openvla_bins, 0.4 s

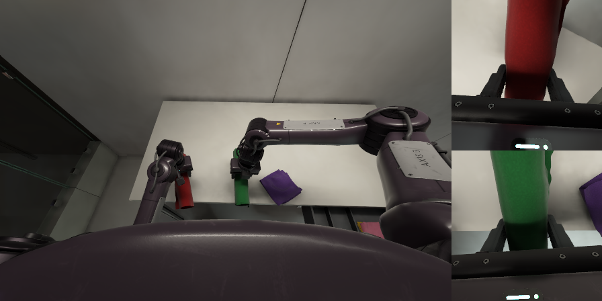R 66 112 683, -8 52 85, 100 4 7, 57. L -195 112 686, -7 54 84, -95 22 -21, 57. Base. Head 0 58. Camera 1641, 0 -53 -85

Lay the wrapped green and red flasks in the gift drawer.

120 133 124 128 122 132 121 120 129 127 126 146 168 119 128 128 128 128 128
